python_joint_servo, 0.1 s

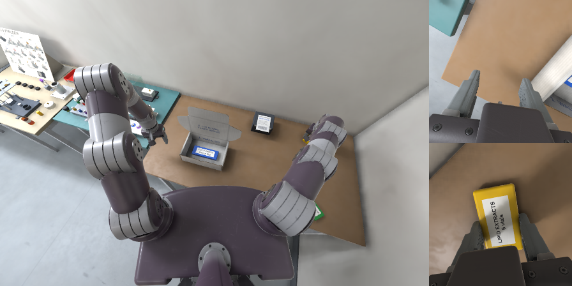R joints 43 91 0 38 -2 38 6, 495 -607 17, 15 -18 -97, -75 -66 0, 54. L joints 12 43 12 105 0 20 -10, 439 271 131, 0 0 -100, 4 -100 0, 60. Torso joints 774. Base. Camera 10 -4 853, 49 -2 -87, -3 -100 0
right.servo_j([0.758, 1.580, 0.007, 0.663, -0.035, 0.655, 0.112])
right.gripper.move(0.054)
left.servo_j([0.217, 0.755, 0.202, 1.828, -0.004, 0.354, -0.174])
left.gripper.move(0.060)
torso.move(0.774)
base.move(0.000, 0.000, 0.000)

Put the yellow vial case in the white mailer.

right.servo_j([0.758, 1.566, 0.016, 0.679, -0.035, 0.643, 0.113])
right.gripper.move(0.044)
